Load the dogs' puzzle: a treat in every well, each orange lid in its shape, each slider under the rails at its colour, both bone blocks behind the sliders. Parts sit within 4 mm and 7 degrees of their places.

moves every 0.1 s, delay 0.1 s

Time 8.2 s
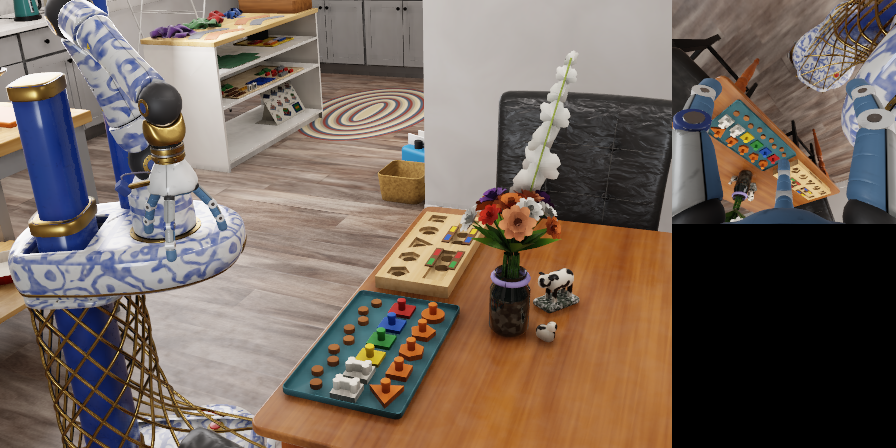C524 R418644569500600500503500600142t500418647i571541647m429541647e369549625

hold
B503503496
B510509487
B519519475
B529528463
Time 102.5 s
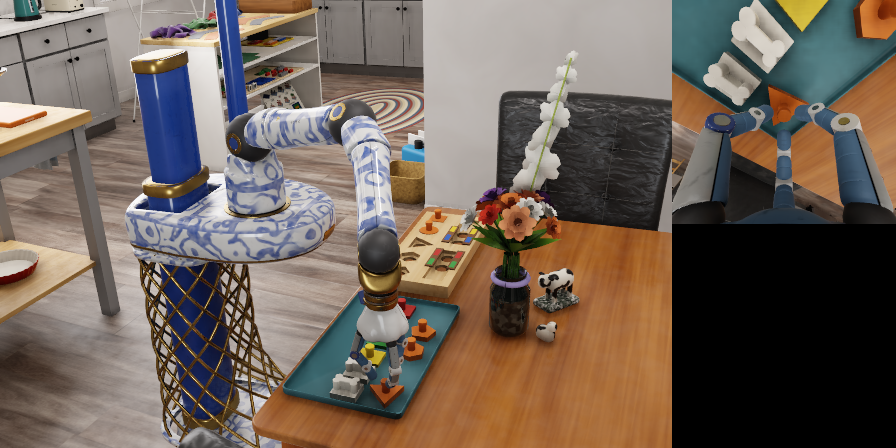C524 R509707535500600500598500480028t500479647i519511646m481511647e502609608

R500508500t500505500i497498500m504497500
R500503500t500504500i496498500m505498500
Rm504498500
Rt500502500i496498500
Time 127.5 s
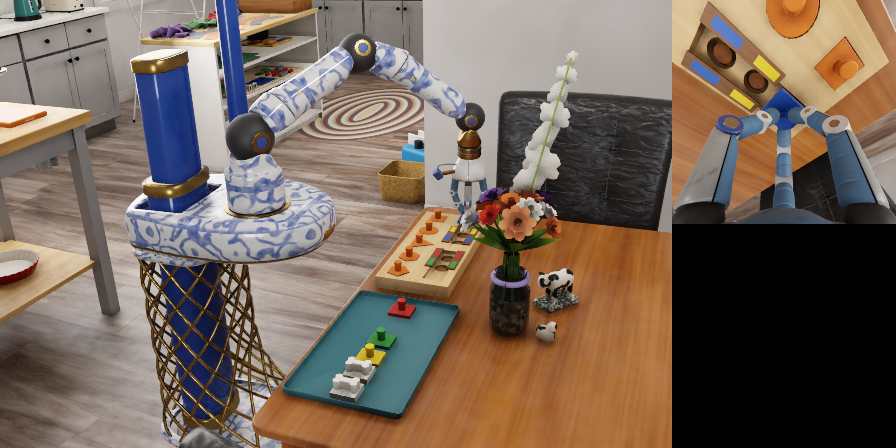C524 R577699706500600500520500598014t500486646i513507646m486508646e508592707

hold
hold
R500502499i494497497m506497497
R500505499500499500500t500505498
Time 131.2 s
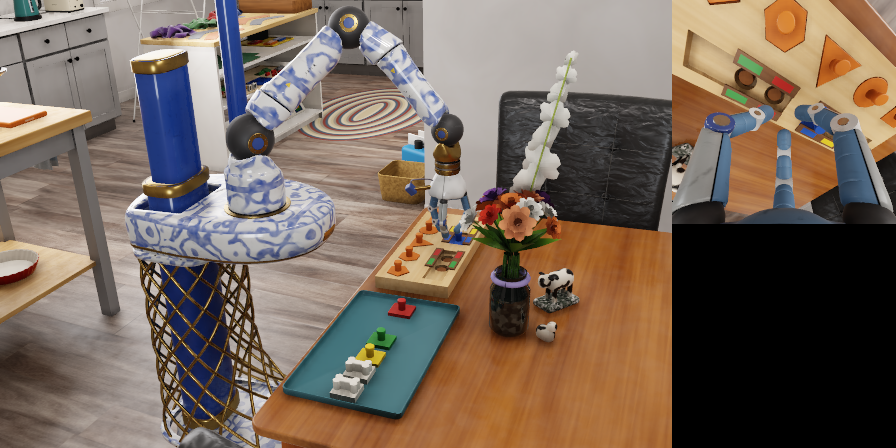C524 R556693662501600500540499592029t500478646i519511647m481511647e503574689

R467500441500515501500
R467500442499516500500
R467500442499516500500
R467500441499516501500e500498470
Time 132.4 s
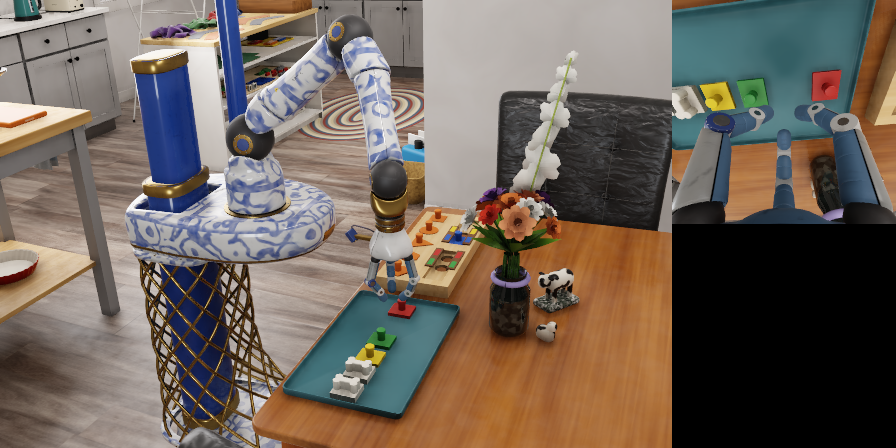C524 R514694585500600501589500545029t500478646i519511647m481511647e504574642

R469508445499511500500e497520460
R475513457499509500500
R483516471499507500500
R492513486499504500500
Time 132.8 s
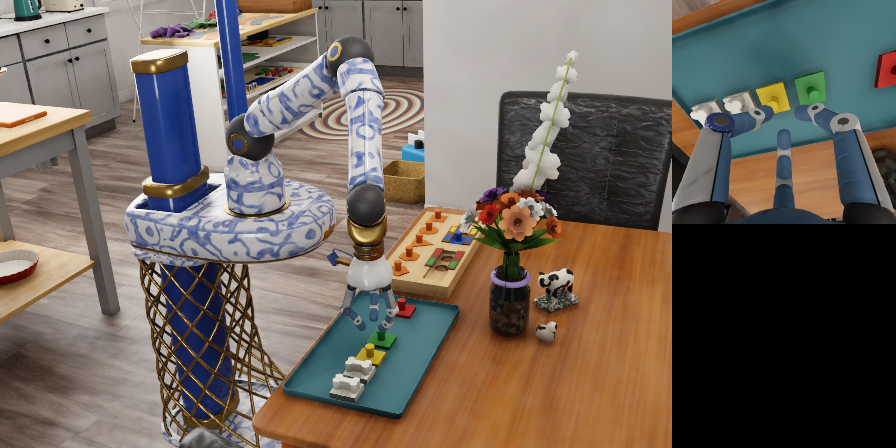C524 R504699567500600501594500533029t500478646i519511647m481511647e503582628

R498506496
hold
hold
R500501500
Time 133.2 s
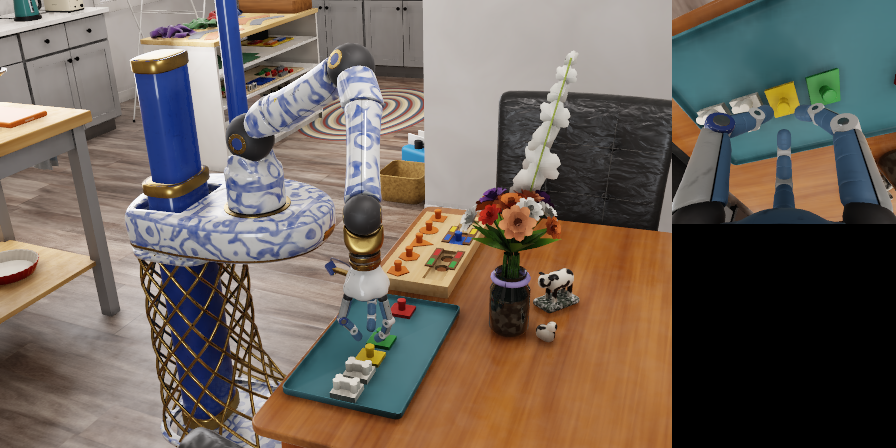C524 R503701566500600500595500532029t500478646i519511647m481511647e503583627

R500509500
R500518500t500502501i498498500m503498500
R500520500t500504501i496497500m505497500
R500516500t500504500
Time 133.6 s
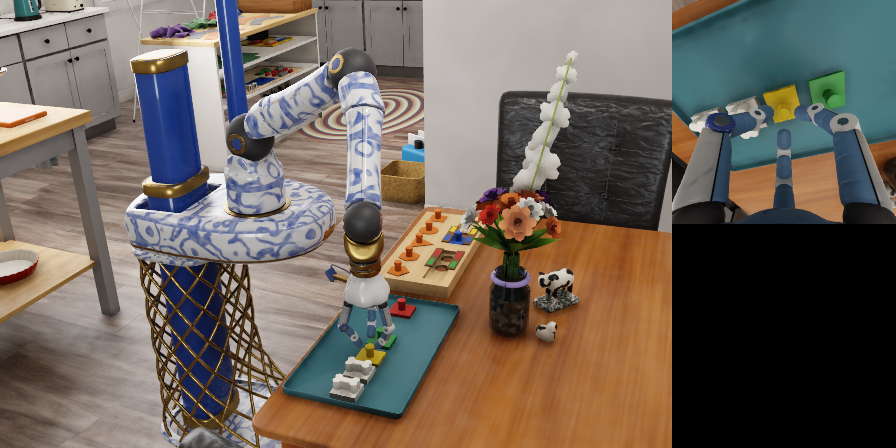C524 R503706566500600500595500532025t500479647i518510647m483510647e504586624

R500509501t500506500i496498500m505497500
R500503500t500503499i498499499m503498499
Rt500508497i491495496m510494495
Rt500501499i499499499m502499499
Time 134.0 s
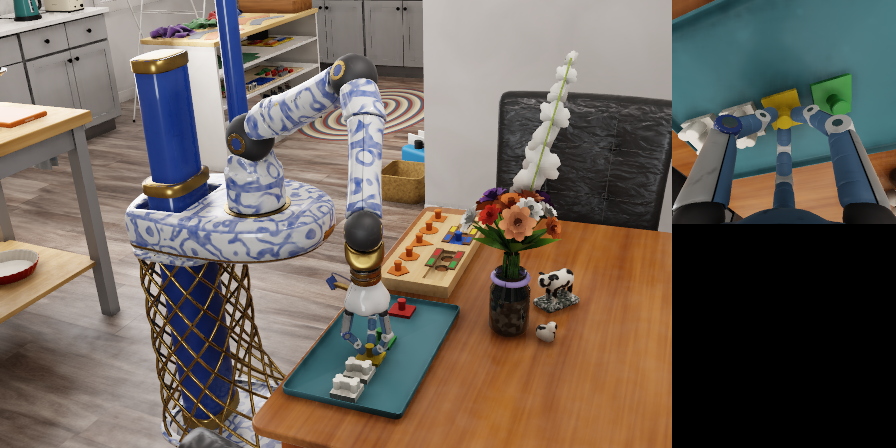C524 R503709566500600500595500532017t500484647i515509646m487508647e504588623

R500498500t500505498i494497498m507496497
R500489500500499500500t500509496i490494495m511494494
R501478502500497500500t500511495i487493493m513492492e499488511
R506467511500493500500m512492493e498478521
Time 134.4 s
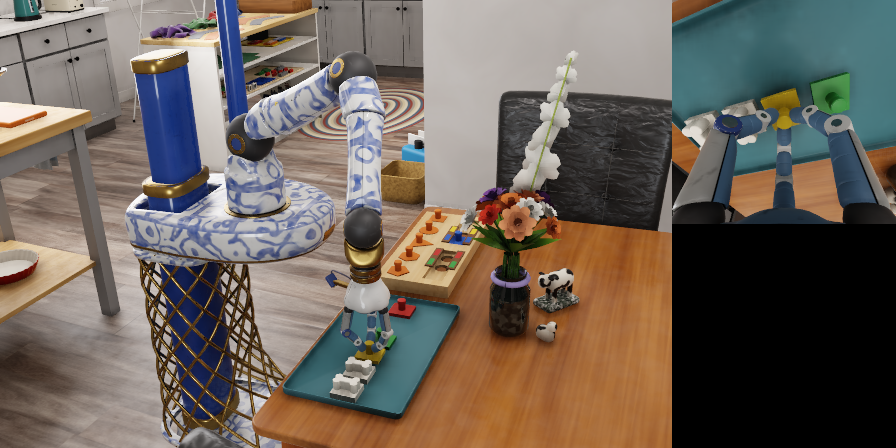C524 R503704566500600500594500534013t500485646i514508646m488507646e503585625

R512463523500490500500t500509496i488494494m511493494e497472529
R520471538500487500500t500508496i489494494e498472536
R528483550501485500500i490494495m510494495e500477540
R531493556501484501500e502483539
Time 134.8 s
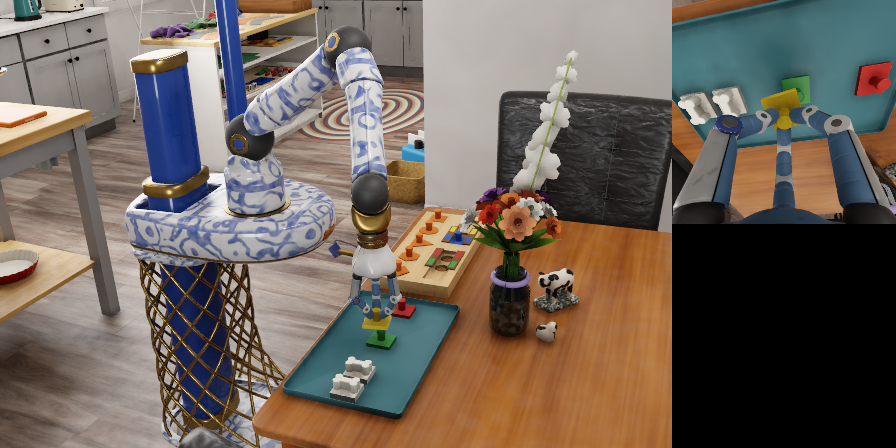C524 R511693580501600500587500550013t500485646i514508646m488507646e502574639

R532497558500483501500t500508497e502486538
R532500558500483500500e501488536
R531500557501482500500i490495495e500491534
R532500558501481500500i491495495m509494495e500493534
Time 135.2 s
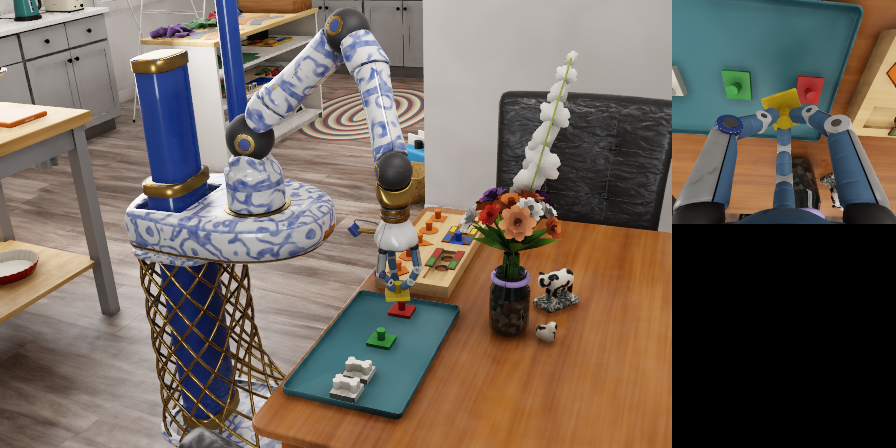C524 R524692605500600500572500570013t500485646i514508646m488507646e502569655

R531500557501480500500t500507497i491495496m508495496e500495533
R532500558501480500500t500506497i492496496
R531500557500480500500i493496496m507495496
R532499557500480500500t500505498i493496497
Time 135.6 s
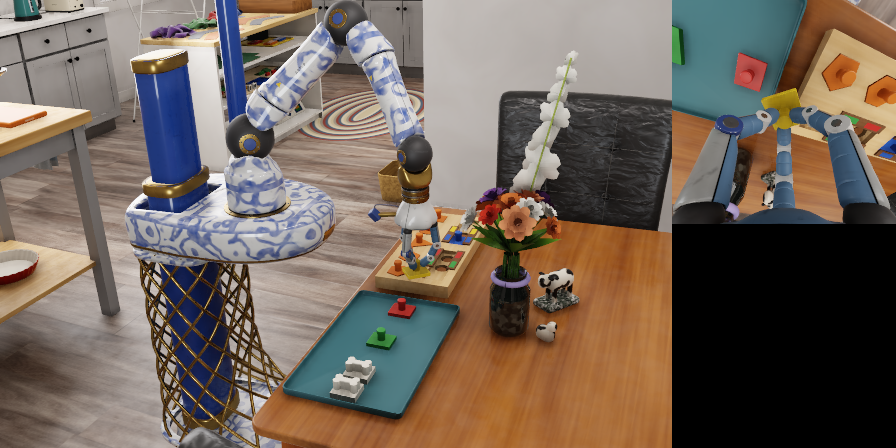C524 R537692629500600499549501587014t500485646i514508646m488507646e502567669

R532499557501480500500m507496497e501503530
R532500558501480500500e502506530
R531500557501480499500e502507528
R531500557500481499500i494496497m506496497
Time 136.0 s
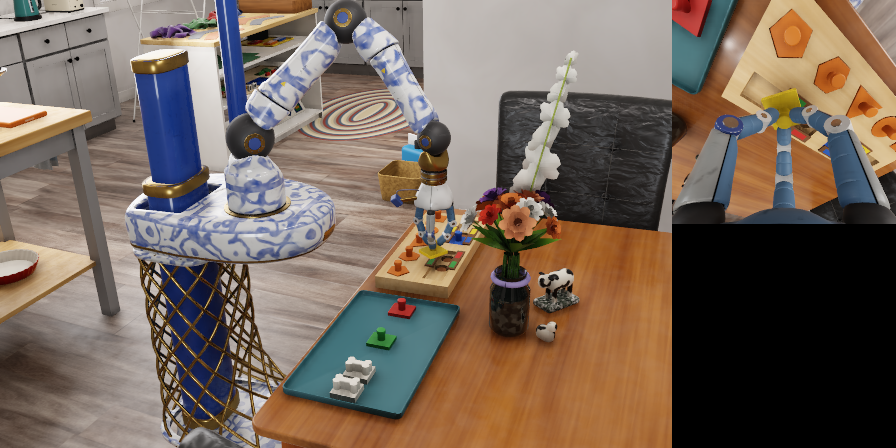C524 R550692653500600500522500598014t500485647i514508646m488507647e502569682

R531500557500481500500t500505498i495497497
R532500558501482500500t500504498m505497497
R532500557501482499500i495497498
R531499556501484499500e506518523
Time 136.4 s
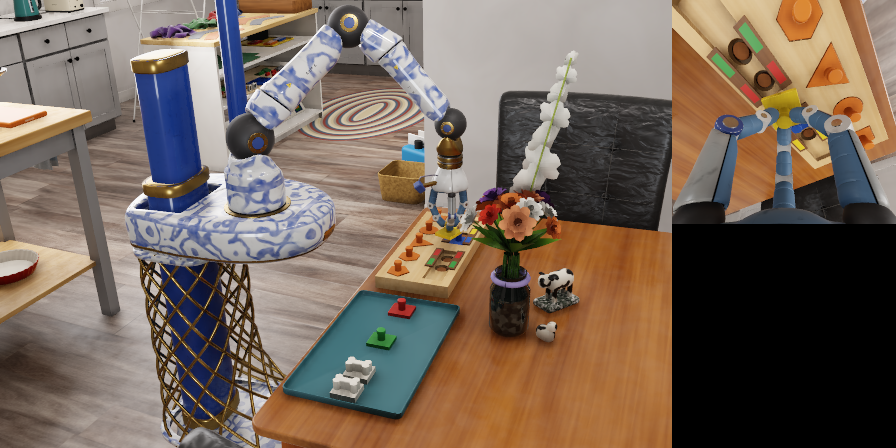C524 R562692677500600500495500600014t500485646i514508646m488507646e503575691

R532500557501484499500t500505498e507522524
R531505555501485499500i493496497m506496497
R528510551500487499500
R519516535500490500500
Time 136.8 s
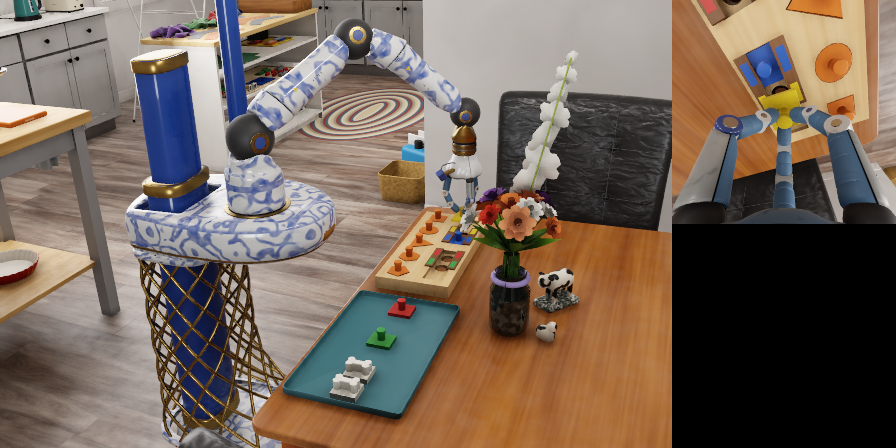C524 R574694701500600499474501597014t500485646i514508646m488507646e507585701

R511518520501493500500i494497497
R505512506
R501504501t500504498i496498498m504497498
Rt500503498i497498498m503498498
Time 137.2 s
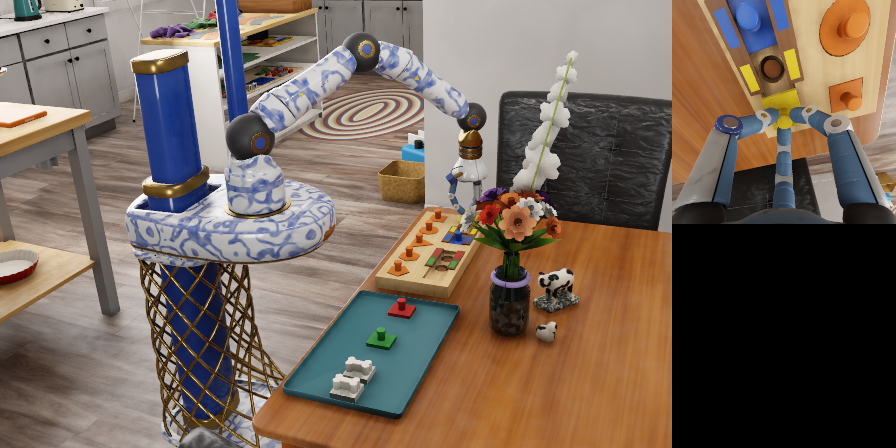C524 R577699706499600500468500595014t500485646i514508646m488507646e510591702

R500500499500500499500
Ri496498498
Rt500505498i494497497m505496497
Rt500507497i492495496m508495496
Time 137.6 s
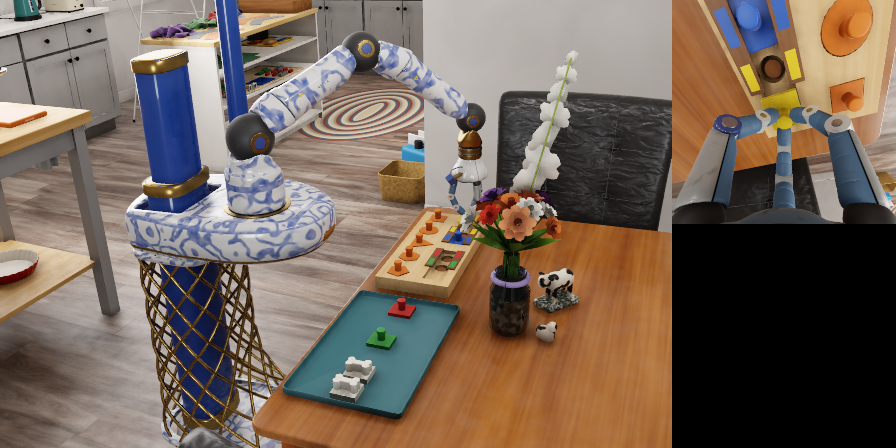C524 R577699706500600500468500595015t500485646i514508646m487507646e510591702

R500502500500501500500
R499504500500502500500i492495496
R499507500
R500508500
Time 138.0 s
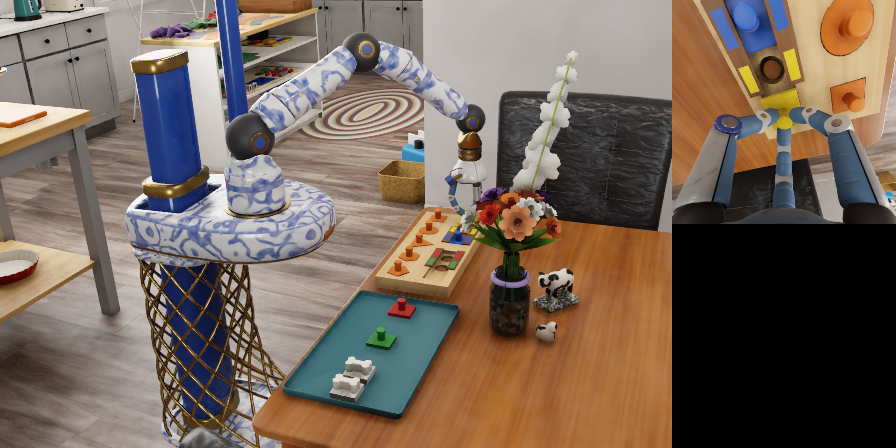C524 R577701706500600500469500595014t500485646i514508646m488507646e510591702

R500508500
R500508499
R500505499
R500502500
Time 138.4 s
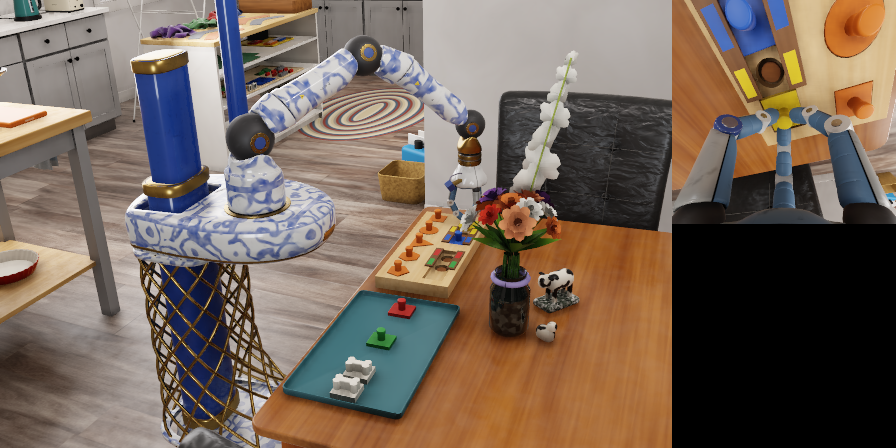C524 R577704706500600500469500595014t500485646i514508646m488507646e511593702

hold
hold
R497500495
R494500488
R491500480e498491494
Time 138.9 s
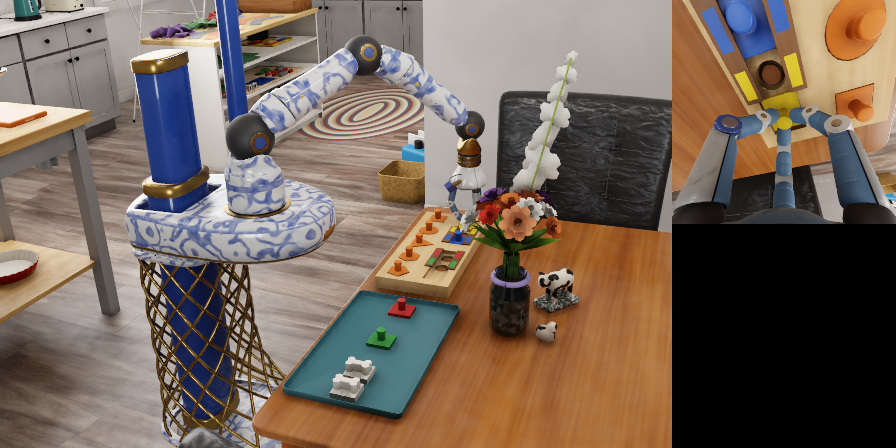C524 R576704704500600500469500595014t500485646i514508646m488507646e511592701

R488500475t500504498i494496497m505497497e498489493
R489499477t500501499i498499499m502499499
R492499483t500499500i501500500m499500500
R496500492t500499500i501501500m499501500
